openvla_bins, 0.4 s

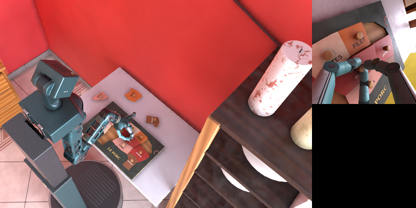R -153 197 1840, 44 77 46, -24 60 -76, 10, tips 0 -15 152, 7 4 149, -14 8 152. Base. Camera 1736, 8 -51 -86

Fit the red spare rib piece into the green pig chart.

128 132 135 128 128 127 0 128 128 128 128 128 128 128 128 128 128 128 128
